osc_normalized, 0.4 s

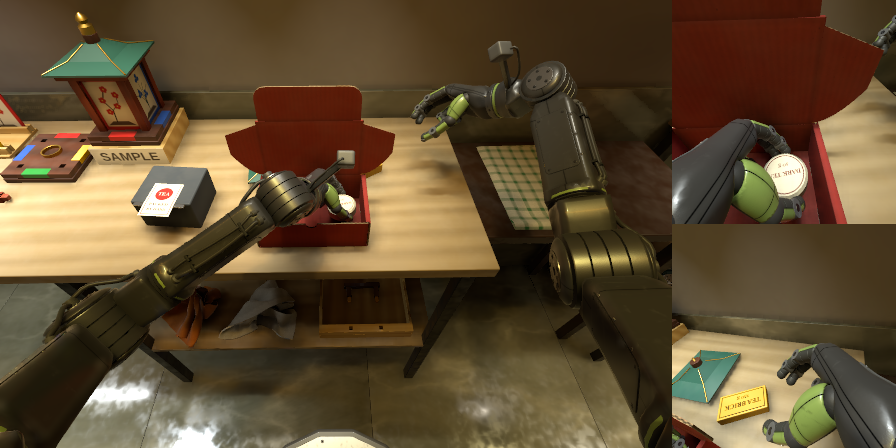R 691 -180 148, -5 71 -71, 100 7 0, 52, tips 15 13 124, 24 80 125, 6 80 125, -10 40 66, -21 39 60. L 565 -14 45, 15 -54 -83, -96 -29 1, 52, tips 15 -13 124, 23 -79 125, 6 -81 125, -10 -43 56, -22 -42 51. Base. Head 0 50. Camera 101 -1 539, 64 0 -77, 0 -100 0

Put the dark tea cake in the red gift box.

[0.000, 0.000, 0.000, 0.000, 0.000, 0.000, -0.07, 0.000, 0.000, 0.000, 0.000, 0.000, 0.000, 0.000, 0.000, 0.000, 0.000, 0.000, 0.000, 0.000, 0.000, 0.000, 0.001, -0.004, -0.106, 0.000, 0.000, 0.000, 0.22, 0.004, -0.007, 0.000, -0.003, 0.006, 0.003, 0.006, 0.000, -0.001, 0.000, 0.000, 0.000, 0.000, 0.000, 0.000, 0.000, 0.000, 0.000, 0.000, 0.000]
